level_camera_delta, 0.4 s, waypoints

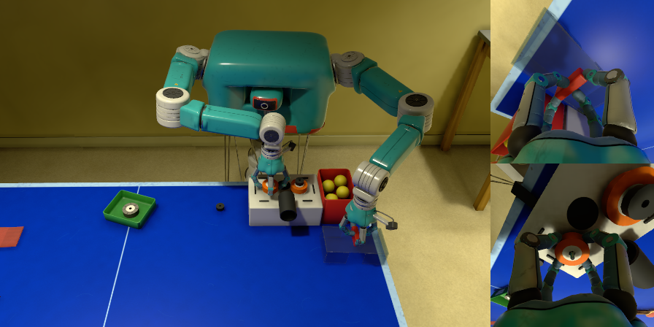R 77 908 948, 1 100 -1, -4 -1 -100, 44, tips 0 -29 122, 29 0 122, 0 28 122, -28 0 122. L 309 933 777, -1 100 -1, -1 -1 -100, 49, tips 0 29 122, 14 0 117, 0 -33 122, -9 0 114. Base. Camera 1773, 0 65 76, 100 0 0

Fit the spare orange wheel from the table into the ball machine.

R500490500500500500509t500495500i505500500m500505500r495500500 L500500500499501500485t500469484i480488487m493551461r528499462 B501500500
